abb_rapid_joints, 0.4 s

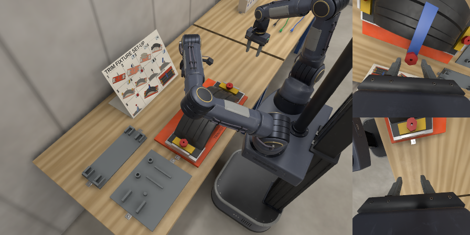R joints -74 30 -93 118 13 57 70, 348 -261 212, 0 0 -100, 100 -9 0, 50. L joints 23 54 69 86 -64 92 -112, 504 120 210, 0 0 -100, -26 96 0, 55. Torso joints 580. Base. Camera 66 834 1046, 35 -48 -80, -81 -58 -1
T_ROB_R: MoveAbsJ [-73.6,29.9,-93.4,118.2,12.9,57.5,70.3], vmax, fine, tool0;
T_ROB_R: g_MoveTo 49.9;
T_ROB_L: MoveAbsJ [22.6,54.1,69.4,85.7,-63.6,91.8,-112.0], vmax, fine, tool0;
T_ROB_L: g_MoveTo 54.8;
Set_torso [580.2];
Set_base [0.0,0.0,0.0];

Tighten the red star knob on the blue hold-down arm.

T_ROB_R: MoveAbsJ [-73.8,29.9,-93.6,118.1,12.9,57.7,70.3], vmax, fine, tool0;
T_ROB_L: MoveAbsJ [30.5,45.7,76.3,86.6,-57.9,97.3,-117.2], vmax, fine, tool0;
Set_torso [579.2];
Set_base [-0.1,0.1,0.0];
